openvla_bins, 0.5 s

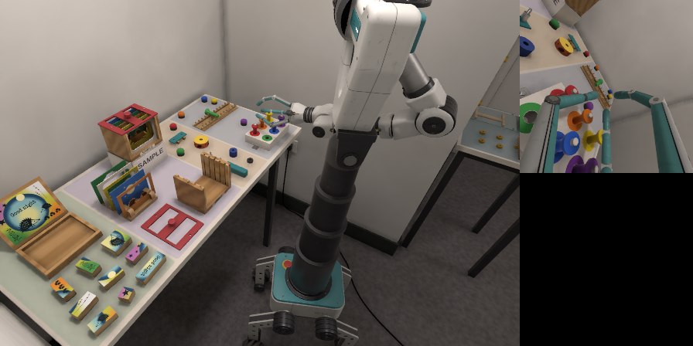R 2 -261 1276, -86 -18 47, 34 -91 26, 36, tips 0 -24 200, 21 12 199, -21 12 199. Base. Camera 1595, 4 -74 -68

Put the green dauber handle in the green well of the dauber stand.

73 110 148 112 153 106 52 128 128 128 128 128 128 128 128 128 128 128 128
